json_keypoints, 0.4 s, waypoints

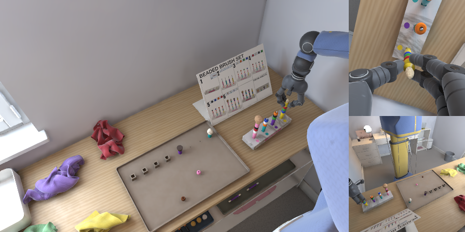R 528 -741 156, 1 0 -100, 98 20 1, 5, tips 0 -15 175, 15 13 176, -15 13 176. Base. Camera 133 215 1258, 50 -36 -79, -64 -77 -6
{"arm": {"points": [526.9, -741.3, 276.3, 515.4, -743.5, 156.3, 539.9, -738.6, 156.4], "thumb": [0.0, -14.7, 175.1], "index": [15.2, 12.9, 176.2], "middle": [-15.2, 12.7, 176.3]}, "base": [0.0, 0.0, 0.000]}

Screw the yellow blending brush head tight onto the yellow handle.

{"arm": {"points": [529.0, -739.4, 278.6, 521.6, -733.3, 158.6, 538.0, -744.8, 158.6], "thumb": [0.0, 10.5, 161.8], "index": [15.2, -5.2, 168.0], "middle": [-15.2, -5.3, 168.1]}}
